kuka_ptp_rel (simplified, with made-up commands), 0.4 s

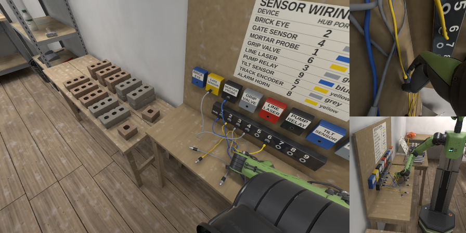R joints -29 47 92 -98 72, 125 -565 832, -70 -18 -70, 23 -97 2, 21, tips 13 22 124, 15 73 126, 6 43 74, -10 40 66. Torso joints 798. Base. Head -34 46. Camera 117 -45 1555, 58 -39 -72, -56 -83 0

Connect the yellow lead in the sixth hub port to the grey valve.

GRIP(0.0)
SET_thumb({thumb_x -0.6, thumb_y 9.0, thumb_z -0.2})
SET_index({index_x 0.5, index_y -9.9, index_z 0.2})
